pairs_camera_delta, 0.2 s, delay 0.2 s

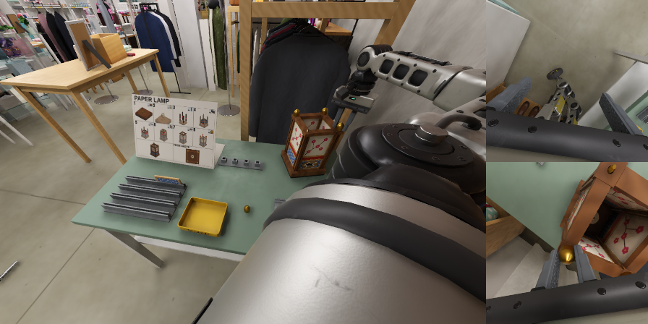R 352 -131 584, 0 71 70, -72 -49 50, 24. L -410 355 -12, 0 71 71, -20 -69 69, 110. Base. Head -50 45. Camera 574, 0 -71 -71

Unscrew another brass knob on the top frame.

R: position x=+0 y=+0 z=+0 rotation rx=+0.4 ry=-32.1 rz=-32.0 grip=+15 | L: position x=+0 y=+0 z=+0 | base forward=+0 left=+0 turn_left=+0.0 | head pan=+0.2 tilt=+0.0
